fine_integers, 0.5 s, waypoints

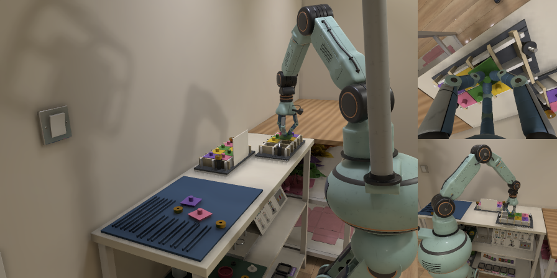R 337 -388 101, -1 0 -100, 87 49 -1, 10, tips 0 -14 145, 12 6 146, -11 6 146. Base. Camera -110 1157 537, 47 -84 -28, -88 -48 -4
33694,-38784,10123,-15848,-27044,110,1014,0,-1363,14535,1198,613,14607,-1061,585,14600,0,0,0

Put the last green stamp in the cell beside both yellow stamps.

33706,-38790,9274,-15858,-27092,176,0,0,-125,13854,-702,-287,13507,724,-422,13441,0,1,0
